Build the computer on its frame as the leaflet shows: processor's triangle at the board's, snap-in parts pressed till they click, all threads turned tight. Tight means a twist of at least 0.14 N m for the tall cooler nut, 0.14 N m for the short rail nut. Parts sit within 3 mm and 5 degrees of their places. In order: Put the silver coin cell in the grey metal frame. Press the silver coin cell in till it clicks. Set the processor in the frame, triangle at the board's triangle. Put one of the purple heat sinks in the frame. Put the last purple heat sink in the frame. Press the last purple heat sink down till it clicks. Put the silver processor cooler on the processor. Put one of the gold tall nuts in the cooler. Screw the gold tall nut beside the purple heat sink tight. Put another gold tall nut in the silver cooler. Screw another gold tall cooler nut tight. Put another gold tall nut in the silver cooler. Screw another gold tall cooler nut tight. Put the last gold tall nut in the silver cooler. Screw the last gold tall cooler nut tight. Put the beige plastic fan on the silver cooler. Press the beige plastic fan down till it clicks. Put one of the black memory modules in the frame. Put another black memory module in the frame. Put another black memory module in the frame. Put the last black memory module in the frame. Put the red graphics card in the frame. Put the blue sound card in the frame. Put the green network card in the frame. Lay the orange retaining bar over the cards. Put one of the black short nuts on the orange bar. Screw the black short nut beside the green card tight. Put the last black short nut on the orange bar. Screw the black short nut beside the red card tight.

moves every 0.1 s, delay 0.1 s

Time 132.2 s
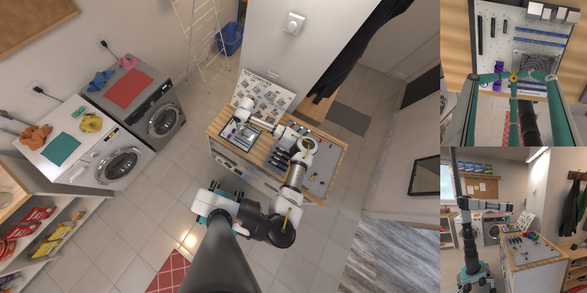C568 R537745380500600500552500415015t500486698i512507699m488507699e598664312

R498498499500561500500i486493495
R499498499500567500500e500506499
R499498499500568499500t500510497i485493494m512491495
R499498500500569499500t500511496i483492493m513490494
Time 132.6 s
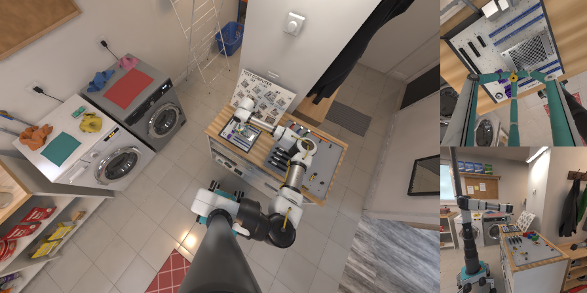C568 R537745380500600500484500401014t500486698i512506699m489507699e598666311

R499499500500569500500t500513496i481491493m516489493
R499499499501569500500i480490492e500506499
R499498499501569500500m516488493
R499498499500569500500
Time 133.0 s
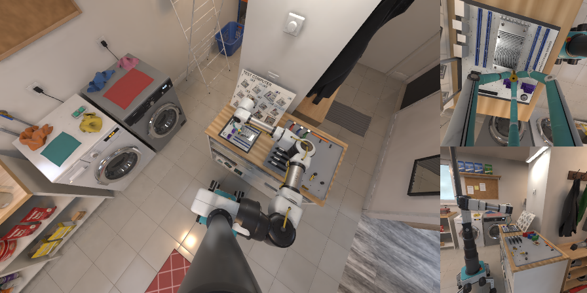C568 R537745380500600500416500446014t500487698i511507699m489507699e598669311

R499498500500569500500
R499499500500569500500
R499499499500569500500e498509499
R499498499500569500500
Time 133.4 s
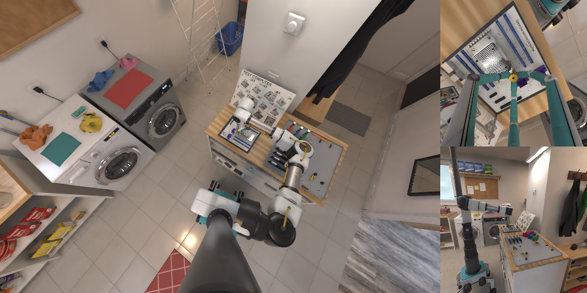C568 R537745380500600500403500526013t500487698i511507699m489507699e598672311

R499498499500569500500
R499499499500569500500
R499499499500569500500e497510499
R499499499500569500500i482488492
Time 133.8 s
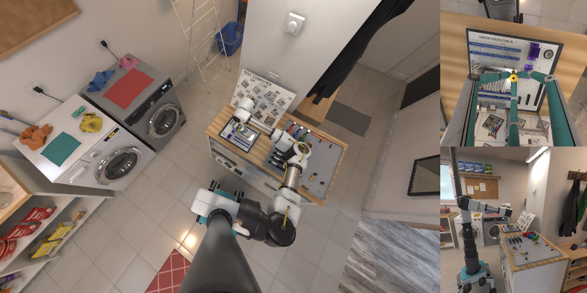C568 R537745380500600500455500589013t500487698i511507699m489507699e597676310

R499498499500568500500
R499498499501568500500
R498499499501569500500e496512498
R498498499500569500500
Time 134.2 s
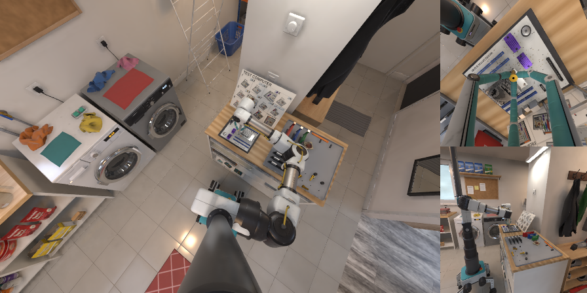C568 R537745380500600500535500594013t500486699i511507699m490507699e596680309

R498498499500569500500
R498499499500569500500t500510497i486492495m512491495
R498499499500569500500t500504499i495497499m504497499e493515498
R498499499500561500500t500499500i501500500m499500500
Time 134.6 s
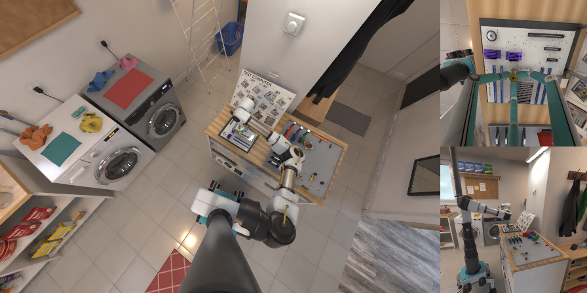C568 R537745380500600500593500537014t500486699i511507699m489507699e594685309

R498499499500522500500t500499500m499500500
R499499499500478499500t500498500i501501500m498500500
R499499499500447499500t500497500i501501500
R499498500500435499500t500495500i505502500m495502500e507483503
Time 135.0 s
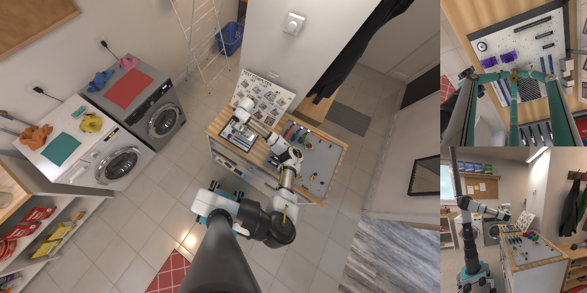C568 R537745380500600500598500520019t500484699i514509700m487508700e593687308

R499499499500432500500i505502500
R499499500500431500500m496502500
R499499499500431500500t500499501
R499499500500431500500m499500500e505484503
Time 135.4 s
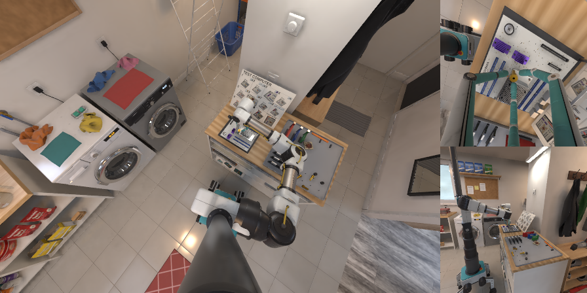C568 R537745380500600500552500586029t500480699i519511700m482511700e595682309

R498499499500431500500
R499499499499431500500
R498499499499431500500
R499498500500432500500
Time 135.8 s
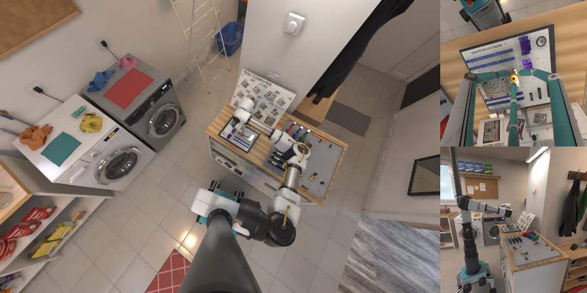C568 R537745380500600500471500596030t500479700i519511700m482511700e597677310

R499499500500432500500e503488502
R499499499500431500500
R499499499500431499500
R498499499500431499500
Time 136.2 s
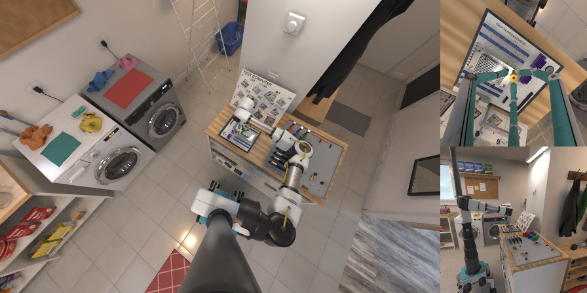C568 R537745380500600500410500543030t500479700i519511700m482511700e598673311

R499499499500431500500
R499498499500431500500e501489502
R499499500500431500500
R499499500500432500500
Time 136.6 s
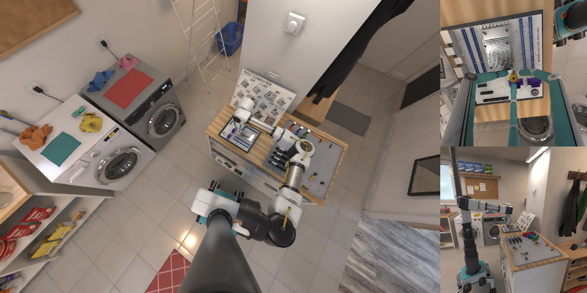C568 R537745380500600500407500462030t500479700i519511700m482511700e598670311

R499499499500432499500
R499498499500431499500
R498499499500431500500e501491501
R498499499500431500500t500504500i497499500m503498500
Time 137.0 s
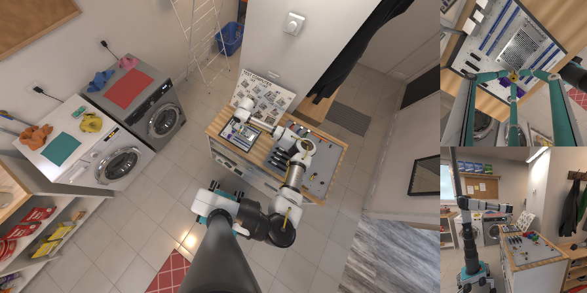C568 R537745380501600500466500406030t500479700i519511700m482511700e598667312

R499499500500431500500t500506500i495497500m504497500
R499499500500435500500t500506500m504497500
R499499499500455500500t500506500i495497500m505498500
R498499499500477500500t500501500i495497500m505498500
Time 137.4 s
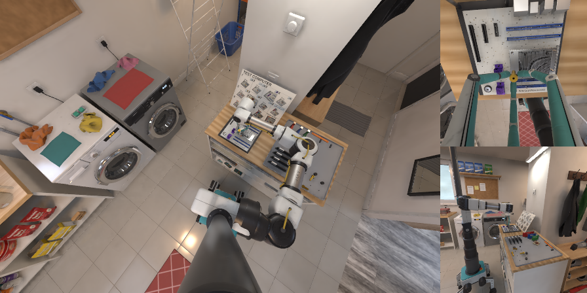C568 R537745380500600500544500410018t500485700i514508700m486508700e598665312

Ri495497500m501500500
R499499499t500508497i493496497m506497497
Rt500514495i487492494m513493494
R499499499500504500500i487492494m514493495
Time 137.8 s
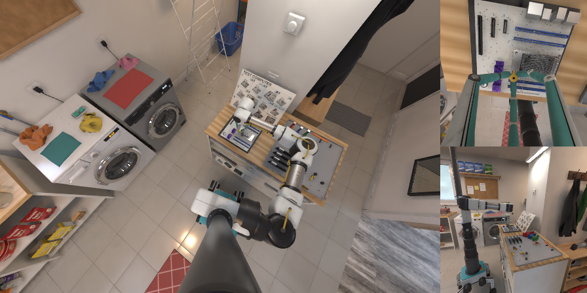C568 R537745380500600500554500416015t500486700i512507700m488507699e598664312

R499499499500523500500i487492494m513493495
R499498499500545500500i486492494e500501500
R499499499500561500500
R499498499500567500500
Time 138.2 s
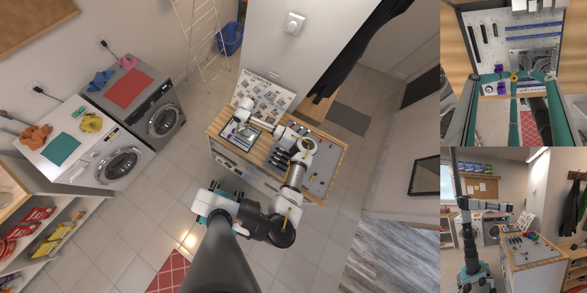C568 R537745380500600500524500403014t500487699i512507699m489506699e599665312

R499498499500568500500i485492494m513492495
R499499499500569500500t500514495i483491493m515491494
R499499499500569500500t500516495i481489492m517490493e499507499
R499499499500569500500m518490493
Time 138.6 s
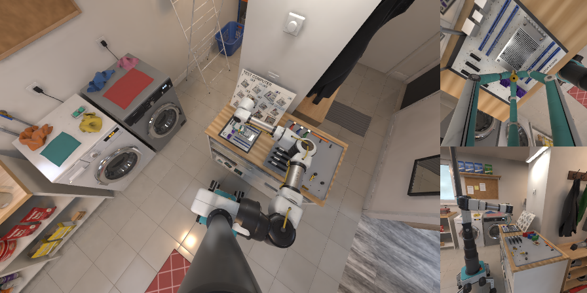C568 R537745380500600500445500416014t500487699i512507699m488506699e599667311

R499498499500569500500
R498498498500568500500i481488491
R498498498500568500500e498507500
R498499499500569500500
